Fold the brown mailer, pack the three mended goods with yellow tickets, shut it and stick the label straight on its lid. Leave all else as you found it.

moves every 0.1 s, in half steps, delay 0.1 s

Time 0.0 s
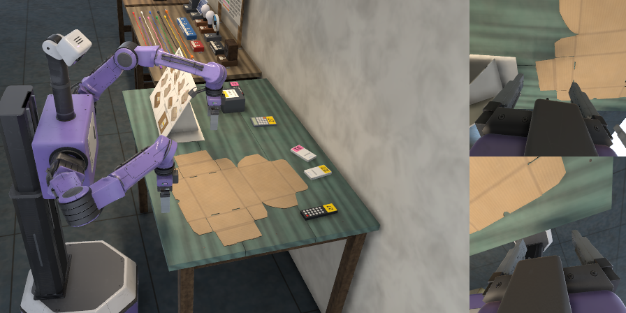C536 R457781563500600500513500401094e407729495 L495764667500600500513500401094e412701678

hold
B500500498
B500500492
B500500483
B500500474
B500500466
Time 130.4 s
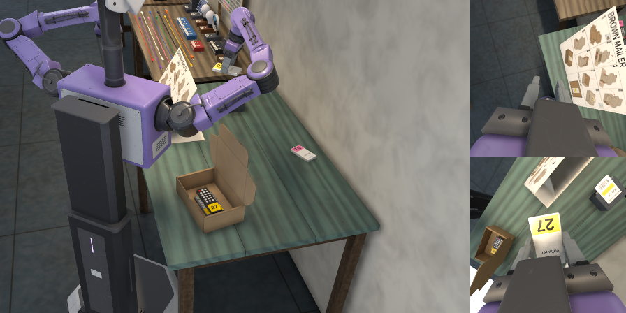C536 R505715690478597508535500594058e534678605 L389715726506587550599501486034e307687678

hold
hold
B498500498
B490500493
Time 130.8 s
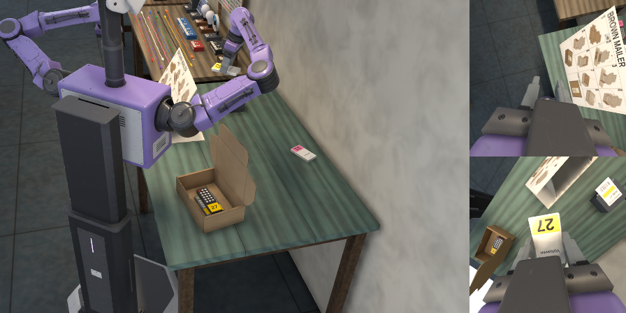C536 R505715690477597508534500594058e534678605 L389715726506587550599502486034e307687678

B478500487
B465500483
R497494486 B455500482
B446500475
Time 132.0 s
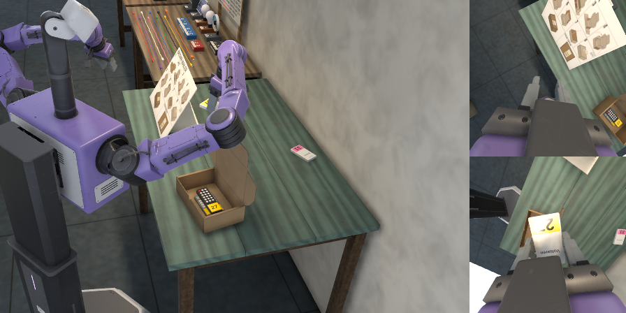C536 R496715610480597514558500582058e502678521 L393715674518587547592502461034e301686650

B456500471
B467500478
L500502504 B479499485
R501502508 L501504508 B491499491
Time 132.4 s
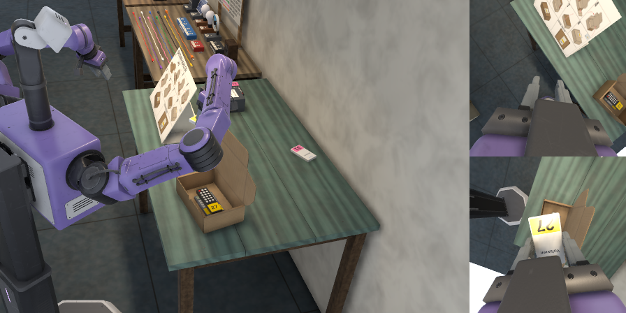C536 R489715586482597516564499577058e487678497 L391715658522586545589502453034e298686642

L501504508 B500499488
B507499475
R504502502 L504502502 B511499457
R506500495 B514499443
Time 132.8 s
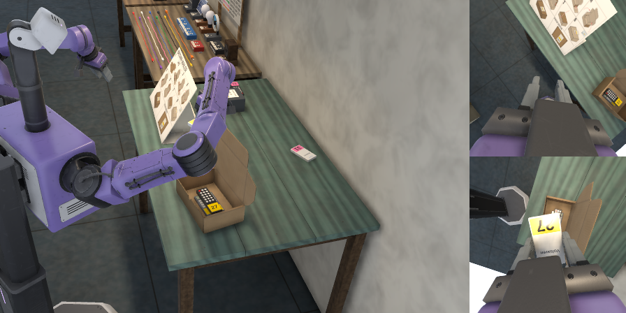C536 R489715581482597516567500574058e485678491 L395715658524587544587501450034e301687643

L508498495 B516498433
R503500494 B518498428
B519498429
B517498435
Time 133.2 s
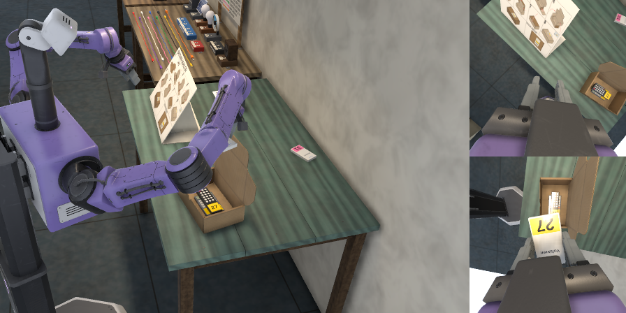C536 R503715561485597519579500561058e481678474 L424715653531587539576502435034e328686657

L498500500 B514499444
R496496500 B511499457
B507499474
R496496502 L494498501
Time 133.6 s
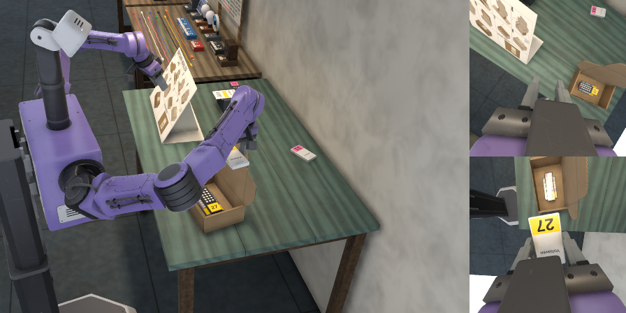C536 R511716542488597521588500548058e476678459 L448715646537587533565502424034e355686665

R497498506 L494500505
hold
hold
hold
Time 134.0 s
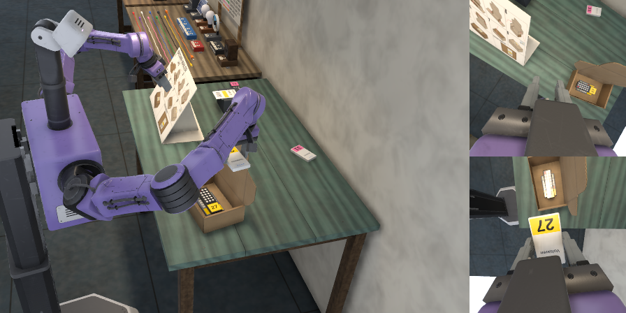C536 R511715541489597521589500546058e475678459 L450715646538587533563502423034e357686666

hold
R500502498 L500502500 B500500500
R498512500e500512500 L498512500e500512500
R498528500e500530500 L498530500e500530500
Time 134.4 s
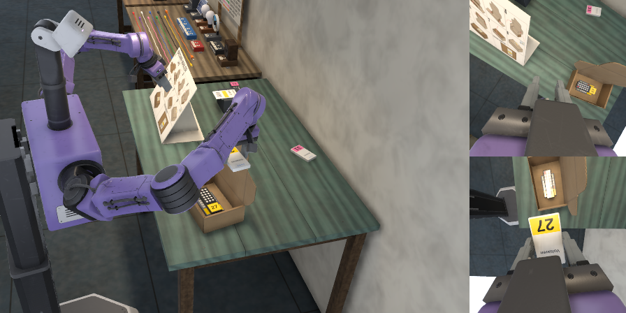C536 R512715541489597522589500546058e475678458 L450715645538587533563502423034e357687666

R500548500e500548500 L500550500e500548500
R502564500e502560500 L502566500e500560502
R502566500e502560498 L502566500e500560502
R500560500e500556500 L500560500e500556500
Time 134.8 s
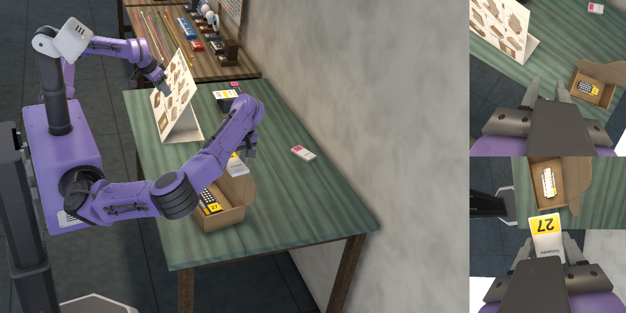C536 R512722541489597521589500546058e475684458 L450722645538587533563502423034e357693666

R498556500e500556500 L498558500e498556500
R498554500e500556500 L498556500e500556500
R498550500e500554500 L498552500e500554500
R500538500e498548502 L500538500e502548498
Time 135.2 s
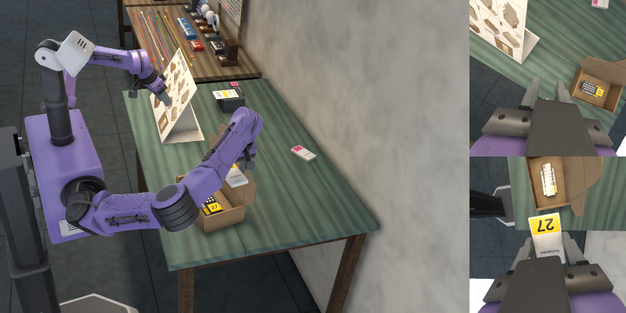C536 R512732541489597522589500546058e476693458 L450731646538587533563502423034e357702666

hold
hold
hold
hold
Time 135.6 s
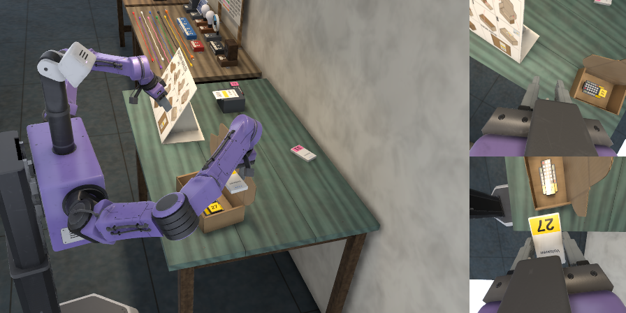C536 R512736541489597522589500546058e475699459 L450736646538587533563502423034e357708666

hold
L500502500
R500502502
R488522525
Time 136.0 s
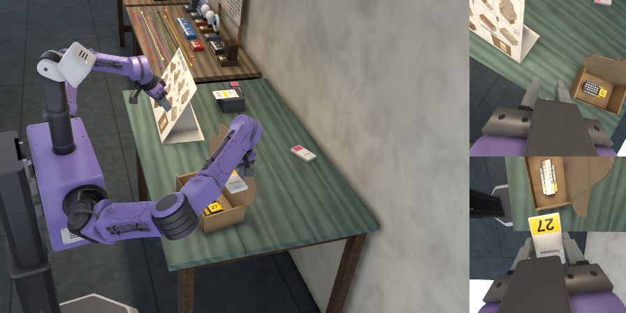C536 R512736541489597522589500546058e475699459 L450736646538587533563502423034e357708666

R475550556
R462574586
R457584600
R455588604e528514564
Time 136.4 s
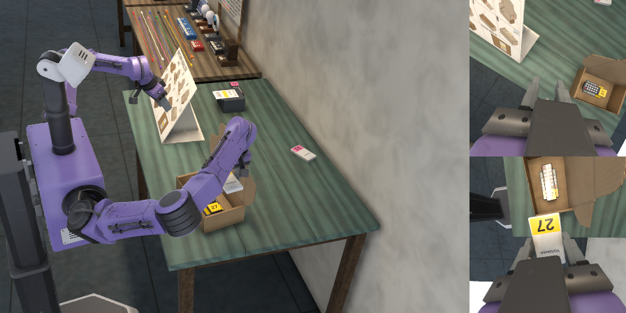C536 R508744550489597521589500546058e477700462 L450736645538587533563502423034e357708666

R455588604e528518570
R453590603
R455590604
R455594600
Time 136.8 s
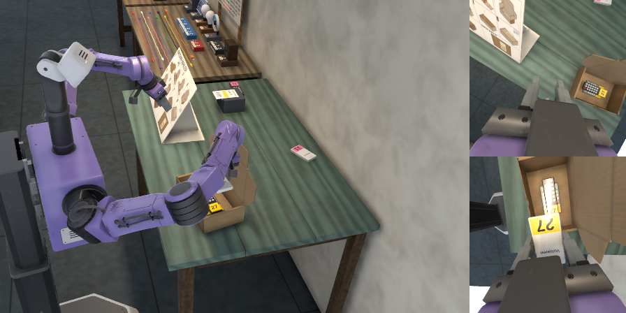C536 R501758566489597521589500546058e481702473 L450736645538587533563502423034e357708666

R457596598
R458602592e516538585
R460604586e514546583
R470582563e508536566
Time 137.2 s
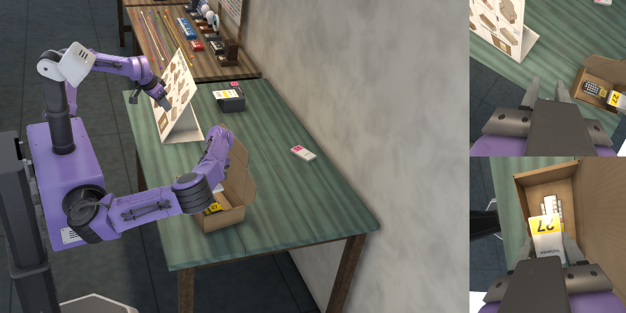C536 R494774582489597521589500546058e484705487 L450736646538587533563502423034e357708666

R481548538e503522538
hold
hold
hold
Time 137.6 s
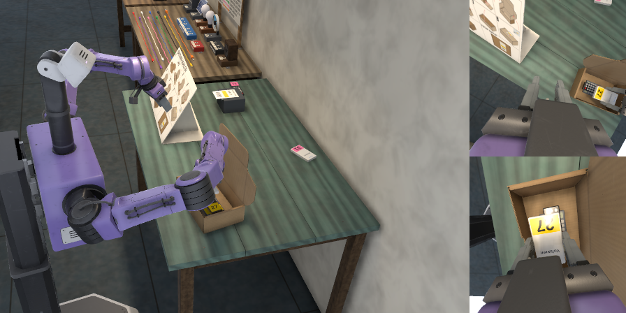C536 R491782588489597521589500546058e485710495 L450736646538587533563502423034e357708666

R500500500
R504512502
R513540507
R521568508
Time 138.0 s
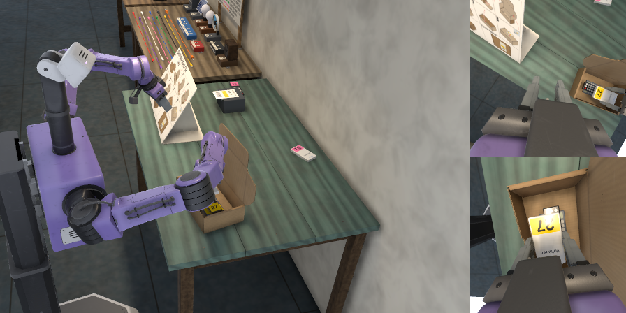C536 R491783588489597521589500546058e485710495 L450736646538587533563502423034e357708666

R523580510
R519576510
R513560507
R506542503e505528508
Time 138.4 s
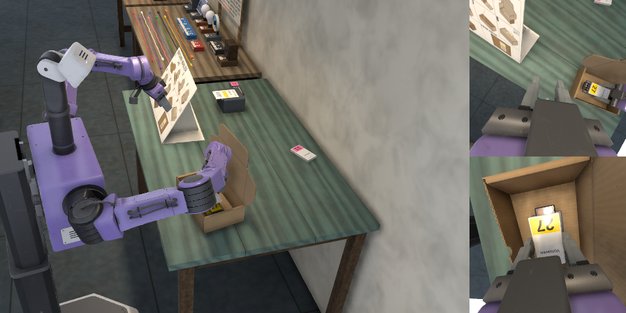C536 R495795590489597521589500546058e486716499 L450736646538587533563502423034e357708666

R502524500
R500510500500500500516
hold
R500502500
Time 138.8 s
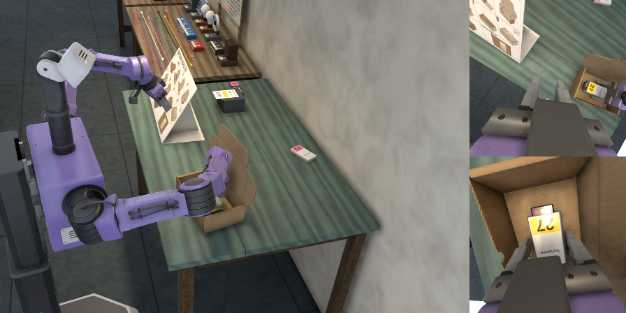C536 R495799590489597522589500546074e487720500 L450736646538587533563502423034e357708666

hold
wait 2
R496470498 L521508488478510500506
R493440495500502500492 L542518476454520502500
R486410483500508504500 L559526467434528504500
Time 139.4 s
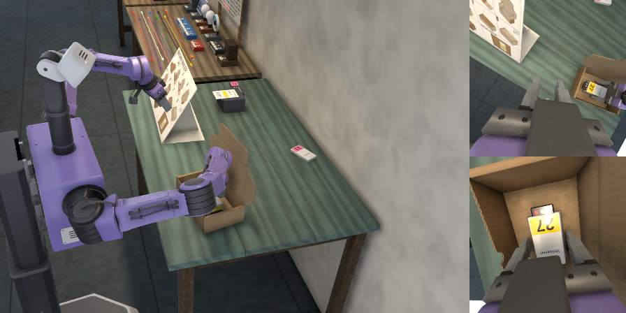C536 R495799590489597521589500546074e487719500 L450737645538587531563500422039e357708666

R483400469501516508492 L565526464426532503500
R500406452500534520500e496460436 L567526462424532501500
R518416436499550530492 L569524462424532501500
R538426426499564538500 L569526464424532501500
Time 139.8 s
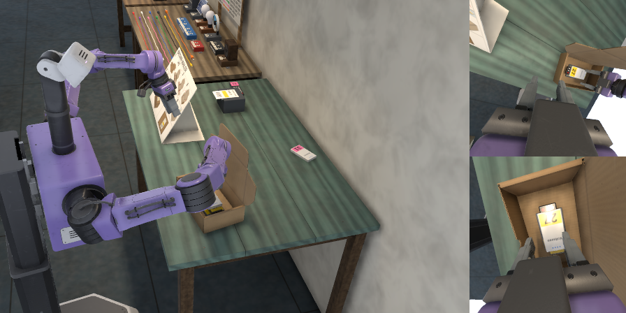C536 R493784586487597523592503539058e486711494 L460741640537592491550472418040e361710667

R545430424500568540492 L568524470428534501500
R549432423500572542500 L562522478449542493500
R547432421498572542500 L553518487476552480500e564520500
R547430421498572542500 L546516496501560470500e560520499
